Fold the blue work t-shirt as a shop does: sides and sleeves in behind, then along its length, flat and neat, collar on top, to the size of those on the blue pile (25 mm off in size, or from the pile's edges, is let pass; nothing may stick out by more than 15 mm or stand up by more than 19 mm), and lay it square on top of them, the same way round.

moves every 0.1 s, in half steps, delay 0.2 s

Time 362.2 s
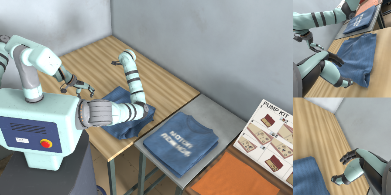C544 R487751554498600492530508595045t512511604i518568605m504568605e501742475 L427756511505600501404505473048t513491604i518431605m503430605e337682518

R561516452504514497500
R567520446504516497500
R566526443504516497500
R564532442504516497500
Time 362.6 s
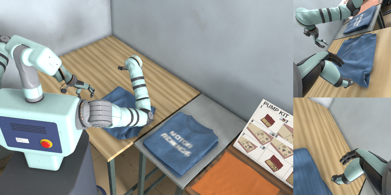C544 R499754546498600495538505592043t513511604i518567605m504568605e508745464 L427756511505600501404505473048t513491604i518431605m503430605e337682518

R564534442504518497500
R555536447504516497500
R546536451504514497500
R538534459501512498500
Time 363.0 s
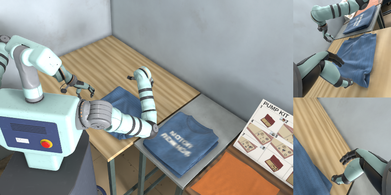C544 R516762532499600499551501586043t513511604i518567605m504568605e514750444 L428756511505600501404505473048t513491604i518431605m503430605e337682518

R528532467498510499500
R518524478498508499500
R510514485
R504504491500502500500
